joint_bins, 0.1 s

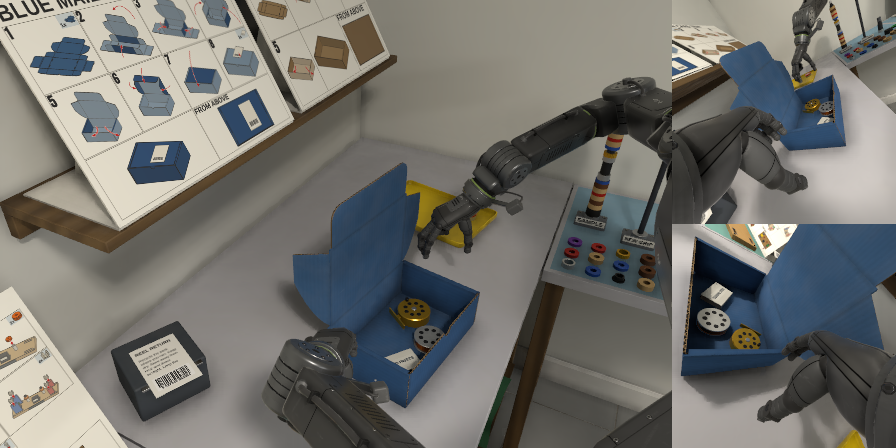R joints 34 81 -56 128 53 -43 30, 422 -269 869, 1 1 -100, 90 44 1, 74, tips 12 -4 104, 20 83 105, 6 82 105, -8 34 55, -18 33 50. L joints 77 52 -93 90 134 -49 -61, 505 132 911, -11 -29 -95, -23 94 -26, 60, tips 13 -3 104, 18 -75 105, 3 -76 105, -11 -77 102, -23 -78 91. Torso joints 707. Base. Camera 359 652 1507, 25 -80 -54, -95 -30 0

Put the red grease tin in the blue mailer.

124 139 126 123 124 138 142 234 128 128 128 128 128 128 128 128 128 128 128 128 128 128 128 128 128 128 128 128 128 128 190 128 128 128 128 128 128 128 128 128 128 128 128 128 128 128 128 128 128 128
